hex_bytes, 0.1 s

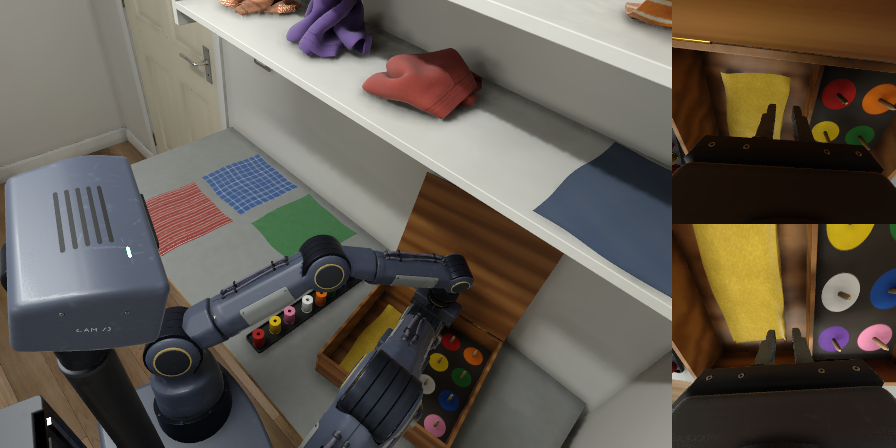R 229 959 479, -7 100 5, 80 8 -59, 23. L 329 959 617, -6 100 4, 81 7 -58, 23. Base. Camera 1835, 7 70 71, 99 -10 0

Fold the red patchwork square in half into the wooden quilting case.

7FE7BF75B7DF805802CA07F57C275F7DE803801CAB800800800
